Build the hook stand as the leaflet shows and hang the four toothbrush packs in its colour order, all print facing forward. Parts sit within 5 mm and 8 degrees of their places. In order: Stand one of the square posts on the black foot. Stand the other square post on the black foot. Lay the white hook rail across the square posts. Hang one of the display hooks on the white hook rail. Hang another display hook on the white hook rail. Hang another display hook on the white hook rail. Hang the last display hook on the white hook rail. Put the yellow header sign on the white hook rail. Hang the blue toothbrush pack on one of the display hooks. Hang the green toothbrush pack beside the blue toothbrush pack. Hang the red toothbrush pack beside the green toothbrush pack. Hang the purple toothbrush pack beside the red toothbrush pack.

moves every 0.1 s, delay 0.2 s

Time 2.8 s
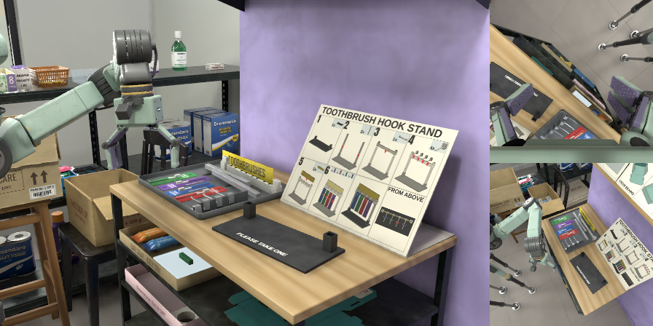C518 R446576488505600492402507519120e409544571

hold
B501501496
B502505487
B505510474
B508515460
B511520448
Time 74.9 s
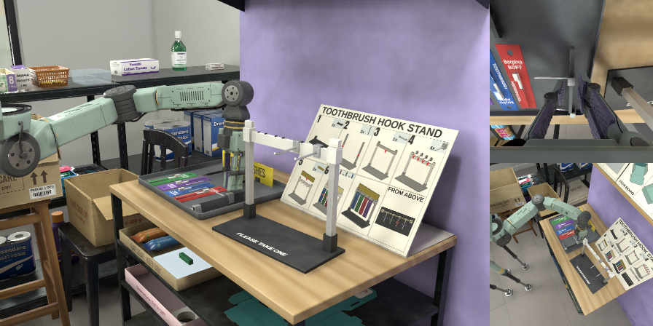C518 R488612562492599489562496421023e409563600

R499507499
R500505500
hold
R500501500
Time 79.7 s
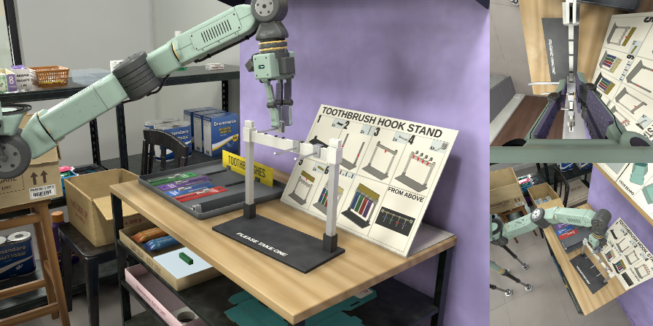C518 R518557519510599490573500568014e433535545

R500505500
R500505500
R500506500
R500507501
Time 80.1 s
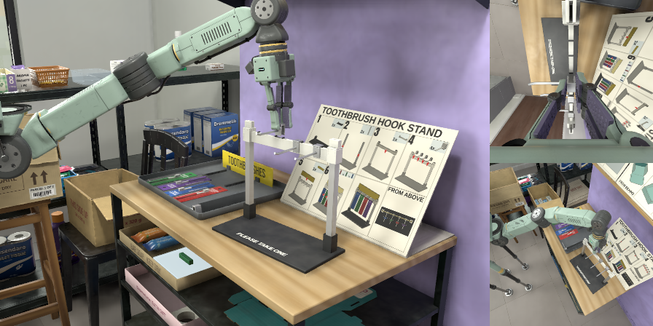C518 R518559519510599490573500568014e433536547

R500508500
R500509500
R500510500
R500509500
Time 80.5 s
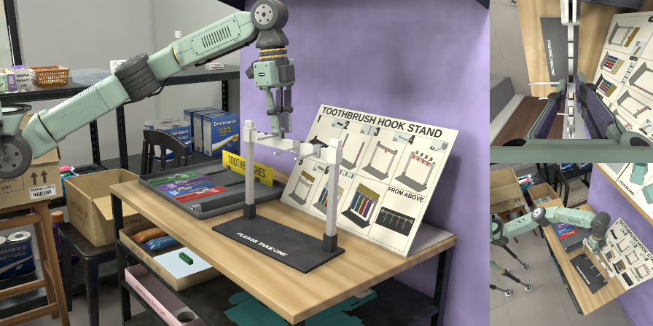C518 R518562519510599490573500568014e433537550

R500508500
R500506500
hold
hold
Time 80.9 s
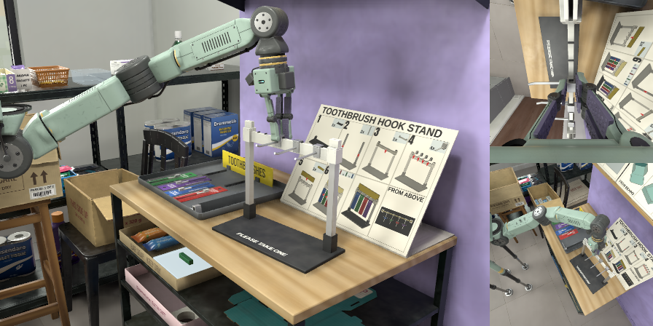C518 R518566519510599490573500568014e432538552

hold
R500501500500500500514
R500500500500500500509
hold
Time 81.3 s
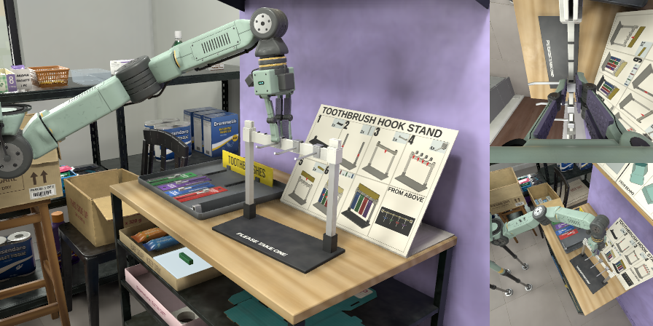C518 R518566519510599490573499568015e432538553

R500499500
hold
hold
hold
hold
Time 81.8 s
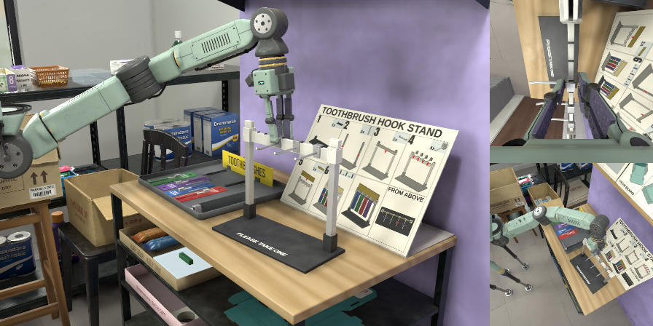C518 R518565519510599490573499568023e432538552

R500490500
R500481500
R498474499500501499500
R495475500500504498500
R491482501500509496500
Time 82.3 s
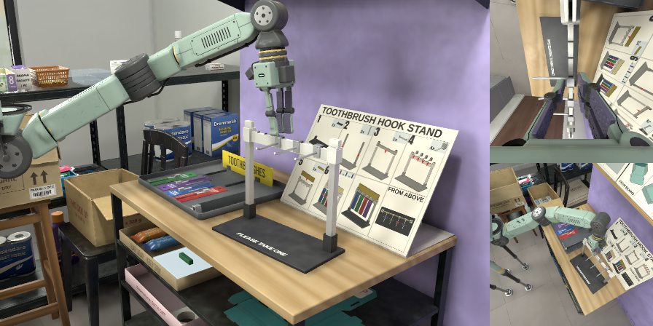C518 R517559519510599490573499568023e432536548

R486493502500514495500
R482500502500517494500
R480502502501518493500
R479503501501519494500
